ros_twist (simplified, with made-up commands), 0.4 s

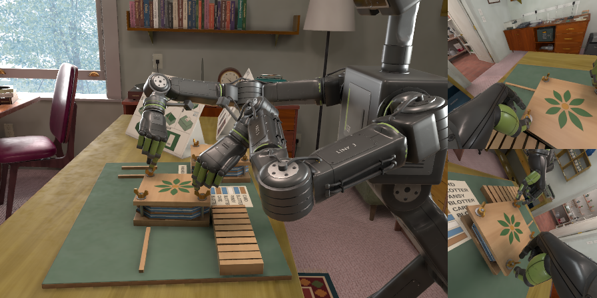R 630 -80 121, 27 9 -96, -33 95 0, 9, tips 15 30 124, 15 64 125, 6 44 74, -10 40 66, -22 39 60. L 480 70 121, 29 -25 -92, -66 -75 0, 9, tips 15 -29 125, 16 -64 125, 6 -44 75, -10 -40 66, -21 -39 59. Base. Camera 447 991 508, -2 -95 -31, -100 1 2

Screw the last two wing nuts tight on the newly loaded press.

right_twist: {linear: {x: 0.004, y: -0.006, z: -0.056}, angular: {x: -0.01, y: 0.02, z: -0.27}}
right_gripper: {position: 0.004}
right_thumb: {thumb_x: -0.001, thumb_y: 0.012, thumb_z: -0.003}
right_index: {index_x: 0.000, index_y: -0.012, index_z: -0.002}
right_middle: {middle_x: 0.000, middle_y: 0.000, middle_z: 0.000}
right_ring: {ring_x: 0.000, ring_y: 0.000, ring_z: 0.000}
right_little: {little_x: 0.000, little_y: 0.000, little_z: 0.000}
left_twist: {linear: {x: 0.001, y: -0.001, z: -0.057}, angular: {x: 0.00, y: 0.00, z: -0.22}}
left_gripper: {position: 0.004}
left_thumb: {thumb_x: 0.002, thumb_y: -0.015, thumb_z: -0.002}
left_index: {index_x: 0.001, index_y: 0.009, index_z: -0.003}
left_middle: {middle_x: 0.000, middle_y: 0.000, middle_z: -0.003}
left_ring: {ring_x: 0.000, ring_y: 0.000, ring_z: 0.000}
left_little: {little_x: 0.000, little_y: 0.000, little_z: 0.000}
cmd_vel: {linear: {x: 0.000, y: 0.000}, angular: {z: 0.000}}
